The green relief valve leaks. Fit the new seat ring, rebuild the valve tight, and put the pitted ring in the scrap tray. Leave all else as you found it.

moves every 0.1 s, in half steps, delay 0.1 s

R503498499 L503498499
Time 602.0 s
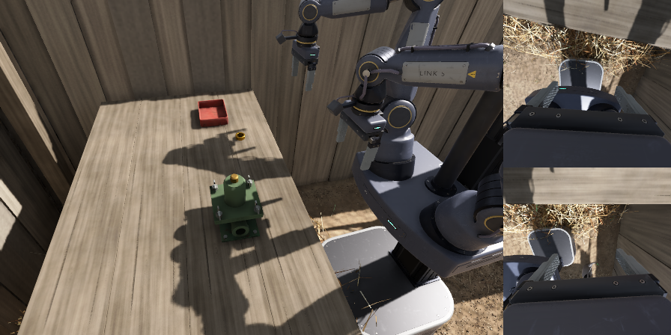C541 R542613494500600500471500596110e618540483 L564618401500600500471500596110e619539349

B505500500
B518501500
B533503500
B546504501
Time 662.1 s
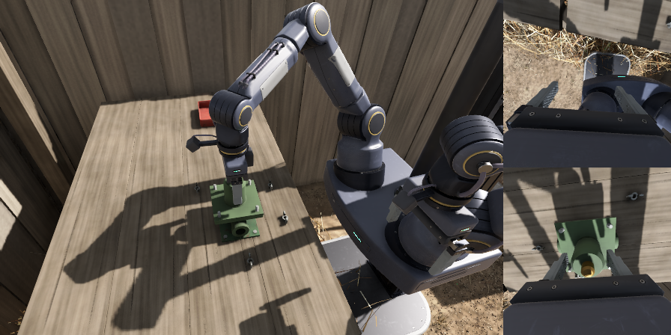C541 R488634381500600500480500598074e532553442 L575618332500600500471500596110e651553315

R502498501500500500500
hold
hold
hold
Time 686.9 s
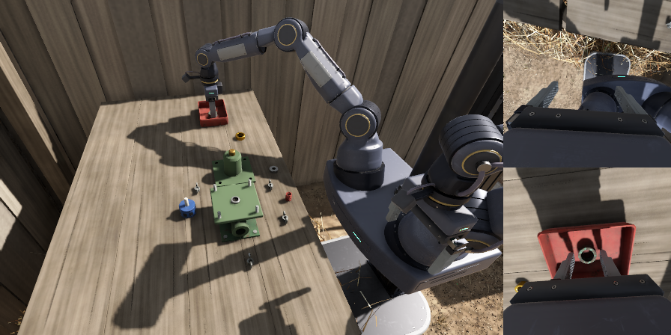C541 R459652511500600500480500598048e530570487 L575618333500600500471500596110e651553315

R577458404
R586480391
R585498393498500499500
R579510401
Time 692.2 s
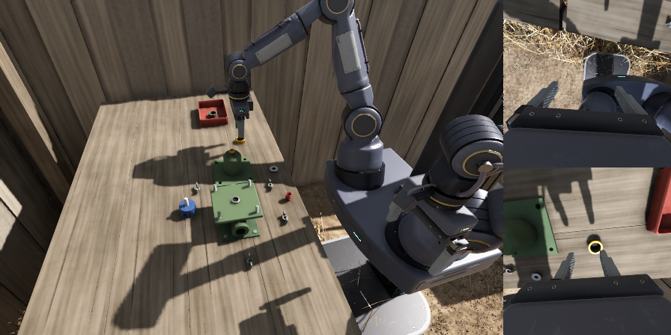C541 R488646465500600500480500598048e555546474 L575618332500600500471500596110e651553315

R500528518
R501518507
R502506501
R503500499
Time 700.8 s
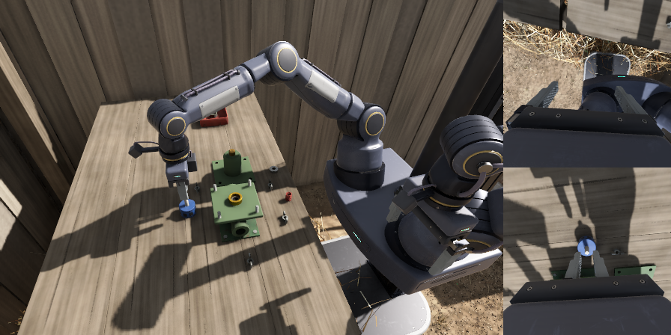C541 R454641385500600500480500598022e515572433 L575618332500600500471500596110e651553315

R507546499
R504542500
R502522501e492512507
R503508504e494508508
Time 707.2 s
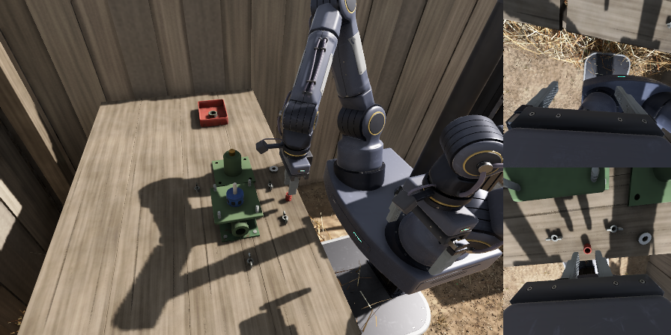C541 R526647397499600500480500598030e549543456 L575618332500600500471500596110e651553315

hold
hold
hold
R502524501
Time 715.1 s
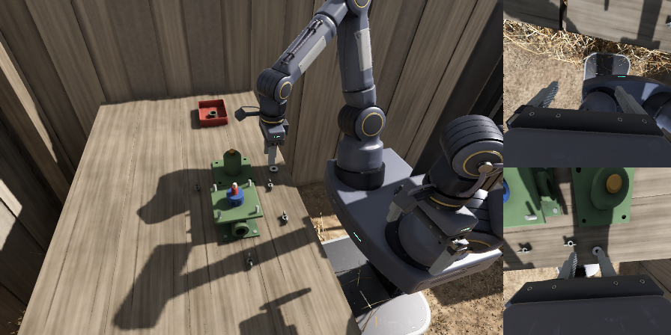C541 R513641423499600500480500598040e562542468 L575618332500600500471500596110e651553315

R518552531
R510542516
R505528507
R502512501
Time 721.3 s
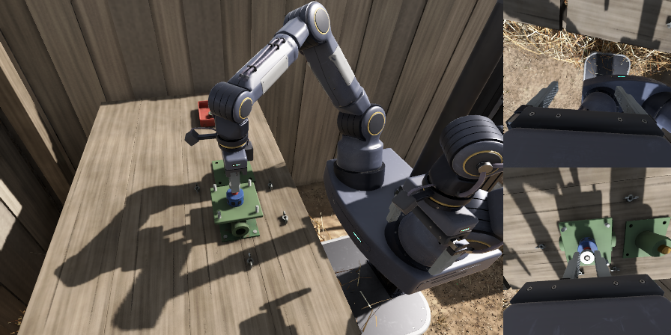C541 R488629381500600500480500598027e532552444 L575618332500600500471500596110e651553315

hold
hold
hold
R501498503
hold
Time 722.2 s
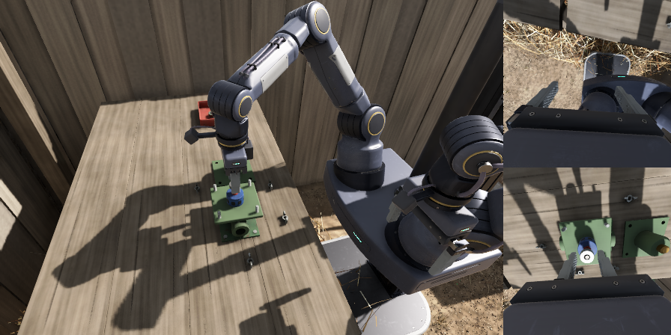C541 R488626382500600500480500598040e533552444 L575618332500600500471500596110e651553315

R498458557
R494472589
R491490612
R490506618
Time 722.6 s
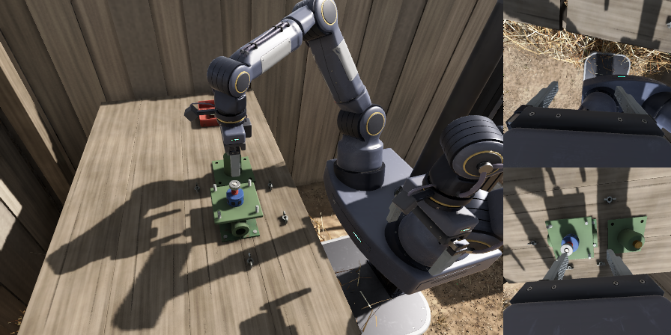C541 R486621396500600500480500598074e538549451 L575618332500600500471500596110e651553315

R492518615
R492524601
R495526582500498500500
R496530563
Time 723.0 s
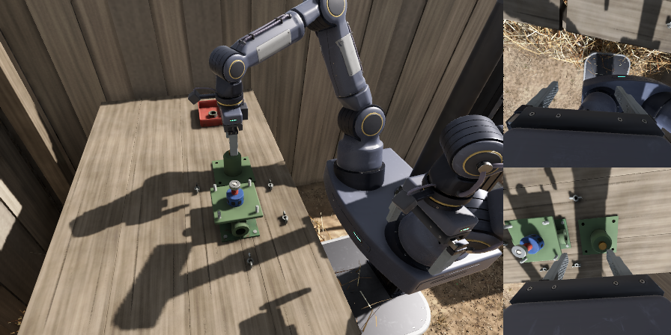C541 R484625419500600500480500598074e545547463 L575618332500600500471500596110e651553315

R497532541
R498526521
R501518507
R502508501
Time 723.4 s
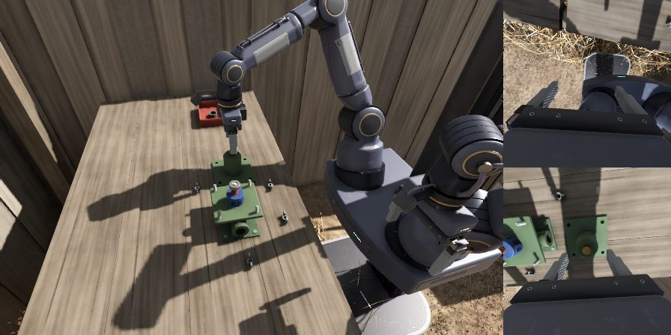C541 R484631427500600500479500598074e547547466 L575618332500600500471500596110e651553315

hold
hold
hold
R503536499
R504570497e470516501
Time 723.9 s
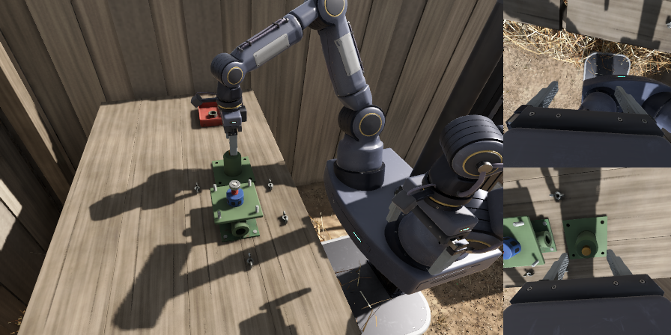C541 R484632427500600500480500598074e546547466 L575618332500600500471500596110e651553315

R503578499
R502564501
R502546501
R502526501
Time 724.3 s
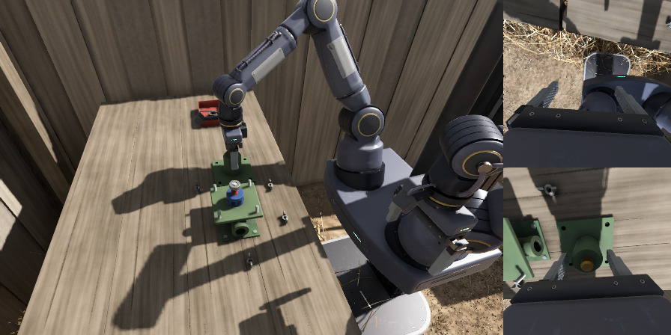C541 R484647427500600500479500598074e540550465 L575618332500600500471500596110e651553315

R502510501
hold
hold
R500498500500500500466
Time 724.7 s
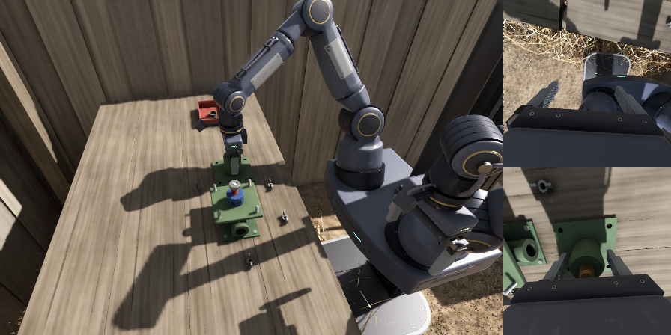C541 R484651427500600500480500598074e538551465 L575618332500600500471500596110e651553315

hold
hold
hold
hold
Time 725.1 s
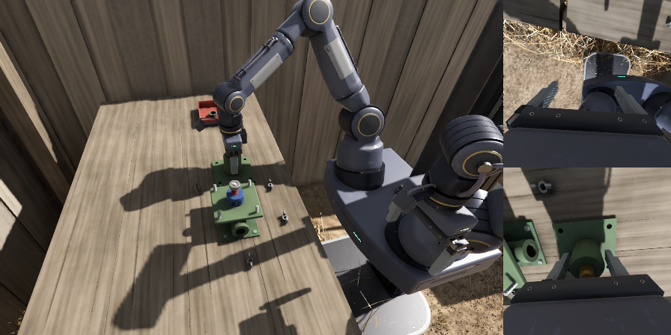C541 R484651427500600500480500598060e538551465 L575618332500600500471500596110e651553315

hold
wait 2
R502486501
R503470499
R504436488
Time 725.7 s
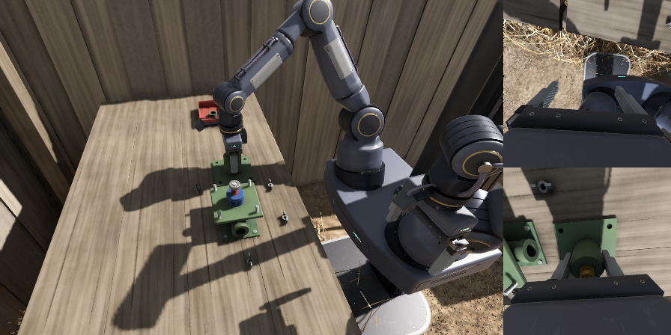C541 R484650427500600500480500598056e539551465 L575618332500600500471500596110e651553315

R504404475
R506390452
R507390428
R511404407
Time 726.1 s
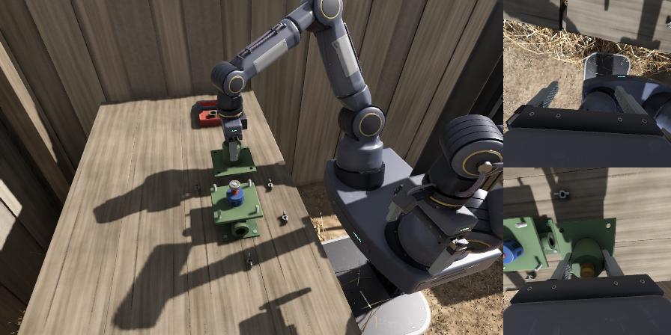C541 R484633421500600500480500598056e544548464 L575618332500600500471500596110e651553315

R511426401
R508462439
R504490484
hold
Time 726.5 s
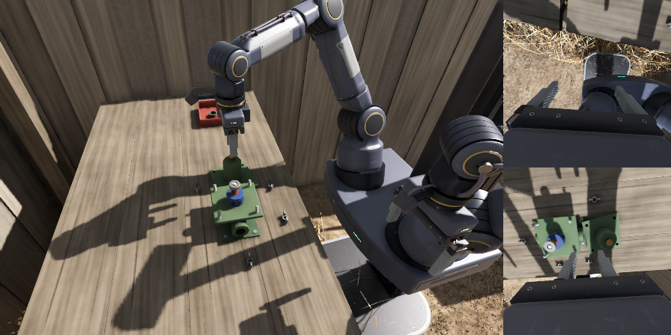C541 R486617403500600500479500598040e542547457 L575618332500600500471500596110e651553315

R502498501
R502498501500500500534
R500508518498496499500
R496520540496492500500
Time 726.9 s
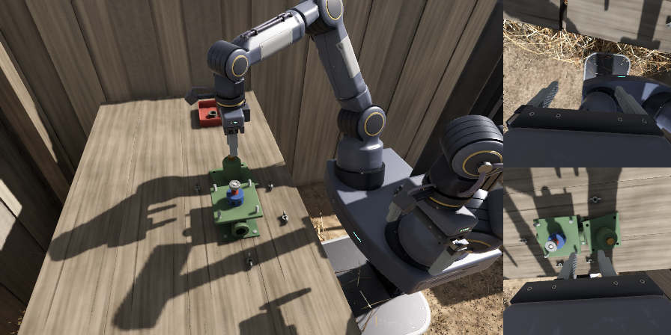C541 R486617403500600500479500598040e542547458 L575618332500600500471500596110e651553315

R491532558494486499500
R491540567494482499500
R494542557494484499500
R497542541494488499500
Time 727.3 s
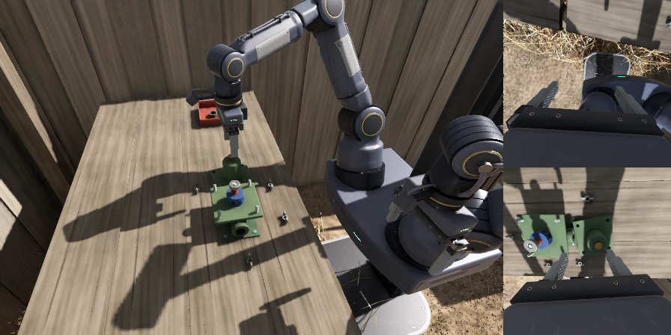C541 R484623414501600496470504595074e544547463 L575618332500600500471500596110e651553315

R498532521496492498500
R501520507
R503508499
hold
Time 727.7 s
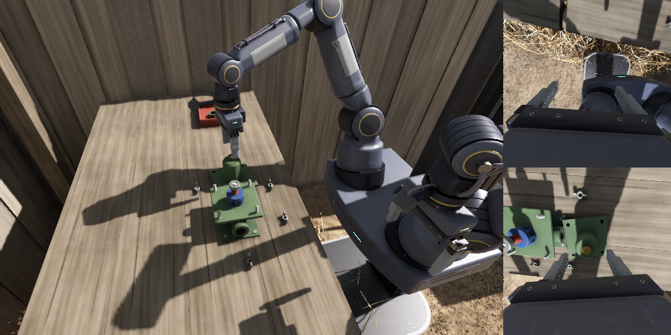C541 R483631420503600493464507593074e544548465 L575618332500600500471500596110e651553315

hold
R502536496
R501570494
R503576495
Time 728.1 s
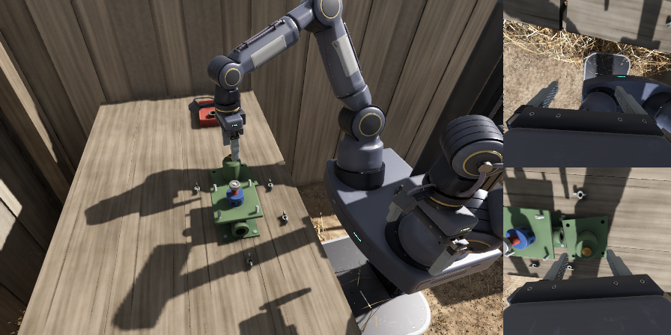C541 R484634419502600493464507593074e543549465 L575618332500600500471500596110e651553315

R504564496497500501500
R504544497
R503526499
hold
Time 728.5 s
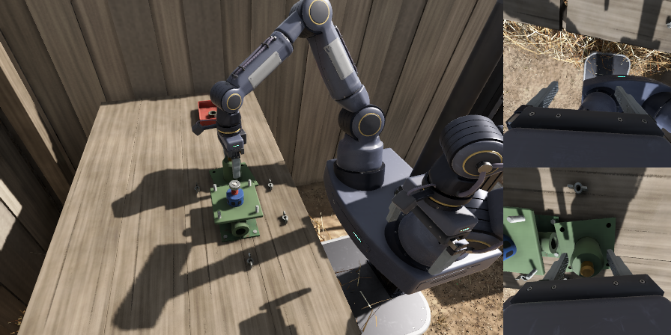C541 R484648418503600492464508593074e537552464 L575618332500600500471500596110e651553315

R502500501
R500498500502500501466
hold
R502498501500500500500
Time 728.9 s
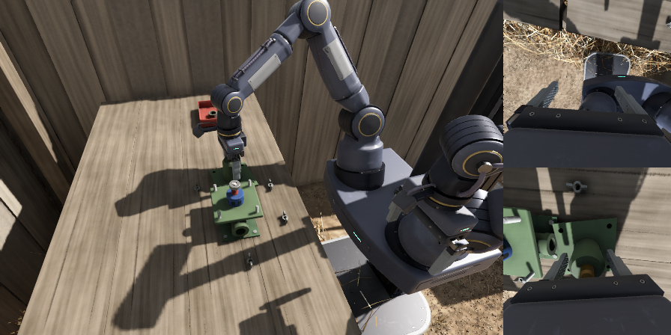C541 R484650418502600493464507593074e536552463 L575618332500600500471500596110e651553315

hold
hold
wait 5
R504498502
hold
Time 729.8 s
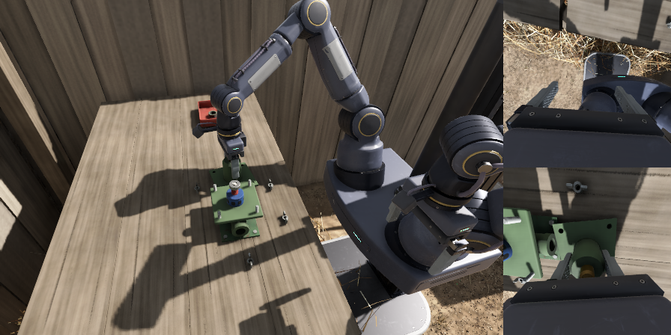C541 R484650418502600493464507593056e536552463 L575618332500600500471500596110e651553315

hold
hold
R501490507504500502500
R498480513507500504500
R497468510509500504500
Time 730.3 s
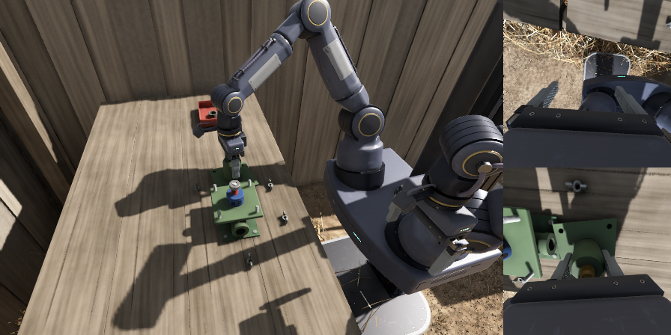C541 R484649419502600494464506593056e537552463 L575618332500600500471500596110e651553315

R499458506507500504500
R502442501505500503500
R502428496
R504408478500504500500
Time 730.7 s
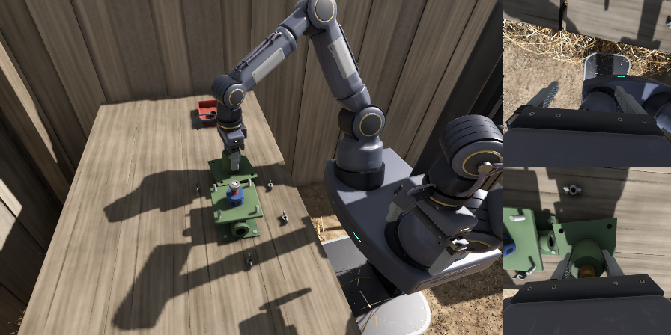C541 R484641420500600500464500593056e541549463 L575618332500600500471500596110e651553315

R507396454500508500500
R510402427500510500500
R512422403500512500500
R513444388500512500500
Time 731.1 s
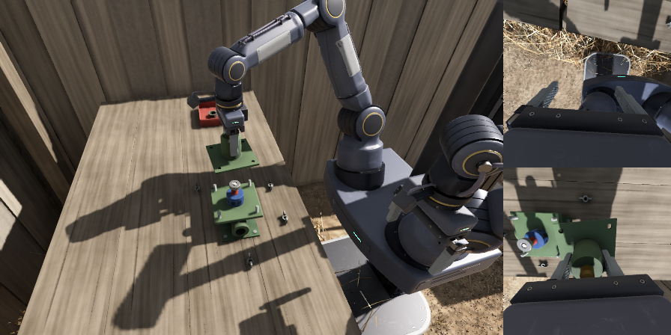C541 R485621411500600500469500595056e544547460 L575618332500600500471500596110e651553315

R515464385499512502500e467514441
R514496400497512501500e467516445
R512522421498510499500
R507542459
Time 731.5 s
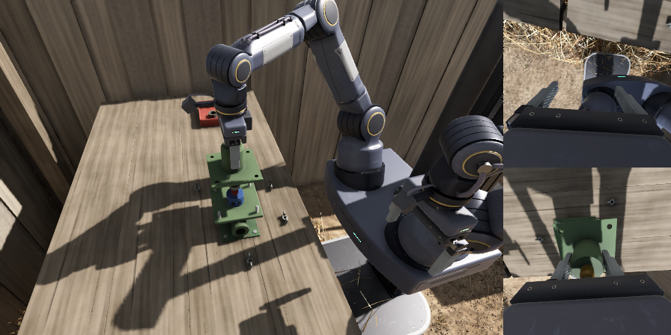C541 R487614387500600500478500598056e537549447 L575618332500600500471500596110e651553315

R504548488
R501538503
R501526503
R501512503
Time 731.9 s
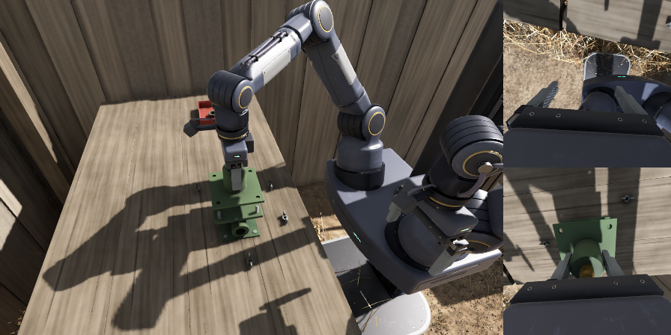C541 R488624382500600500480500598056e534551444 L575618332500600500471500596110e651553315

hold
hold
hold
R502498501
R502502501
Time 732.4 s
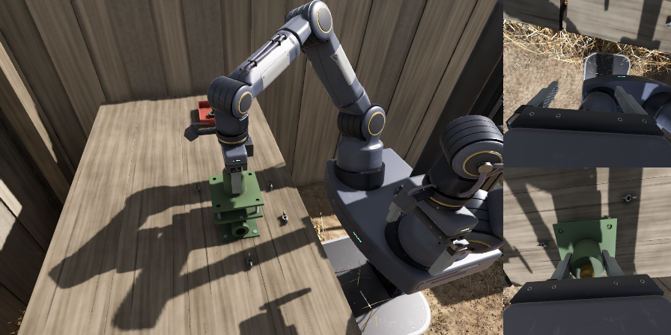C541 R488626382500600500480500598056e534552443 L575618332500600500471500596110e651553315

R502506501
R501508503
R501506503
R502504501
